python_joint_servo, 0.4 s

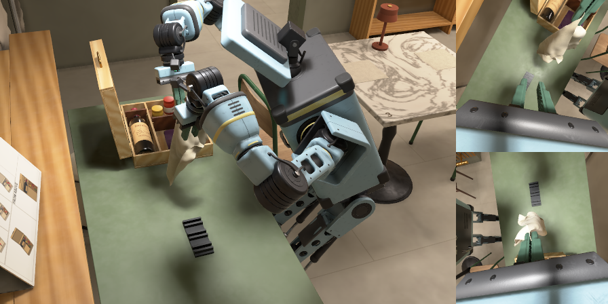R joints 157 16 -105 84 -37 76 138, 461 25 354, -11 36 -93, 97 25 -2, 2. L joints 144 52 -77 107 117 -95 -1, 449 203 374, 16 -31 -94, -90 -44 0, 22. Torso joints 389. Base. Camera 546 1307 1192, -14 -77 -62, -99 16 3
right.servo_j([2.744, 0.274, -1.832, 1.466, -0.649, 1.323, 2.401])
right.gripper.move(0.002)
left.servo_j([2.511, 0.909, -1.348, 1.866, 2.043, -1.664, -0.013])
left.gripper.move(0.022)
torso.move(0.389)
base.move(0.000, 0.000, 0.000)

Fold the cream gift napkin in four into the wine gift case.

right.servo_j([2.755, 0.252, -1.818, 1.436, -0.664, 1.373, 2.405])
right.gripper.move(0.005)
left.servo_j([2.441, 1.018, -1.294, 1.901, 2.080, -1.586, -0.169])
